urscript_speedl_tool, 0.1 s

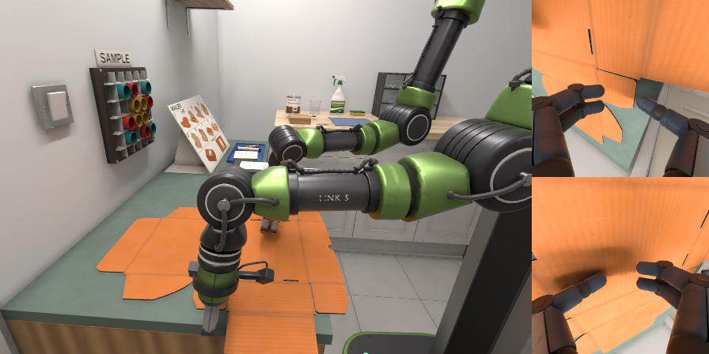R 13 407 616, -17 90 -40, 6 -40 -91, 36, tips 0 -26 128, 12 28 130, -12 28 130. L -77 392 390, -12 86 50, -8 50 -87, 39, tips 0 29 130, 12 -27 130, -12 -27 130. Base. Camera 1240, 1 38 93, 100 -3 0

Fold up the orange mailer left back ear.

speedl(in_tool([0.000, 0.000, 0.000, 0.00, 0.00, 0.00]), a=5) # right
rq_move(140) # right
set_thumb([0.000, -0.016, -0.004]) # right
set_index([0.000, 0.000, 0.000]) # right
set_middle([0.000, 0.000, 0.000]) # right
speedl(in_tool([0.007, 0.025, 0.043, 0.00, 0.00, 0.00]), a=5) # left
rq_move(174) # left
set_thumb([0.000, 0.000, 0.000]) # left
set_index([0.000, 0.000, 0.000]) # left
set_middle([0.000, 0.000, 0.000]) # left
set_base([0.000, 0.000, 0.00])
